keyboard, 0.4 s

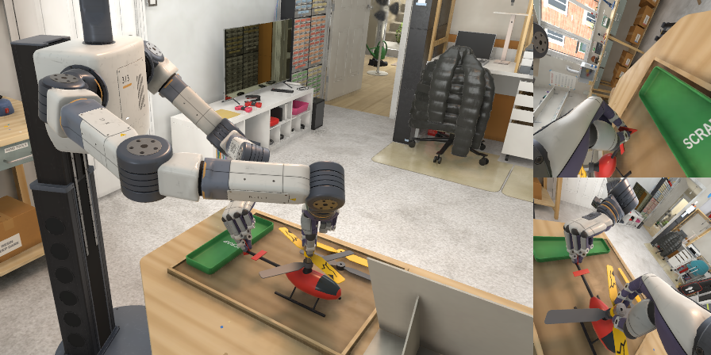R 108 559 856, 0 100 1, 8 -1 100, 16, tips 14 30 124, 24 60 125, 6 61 125, -10 43 56, -22 42 51. L -31 628 957, 33 86 -38, 60 11 79, 0, tips 15 -42 125, 16 -54 126, 6 -45 63, -10 -42 56, -22 -42 51. Base. Camera 1521, 1 42 91, 100 -3 0

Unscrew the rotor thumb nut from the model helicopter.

R> r1 q9 x15 thumb 1 1 0
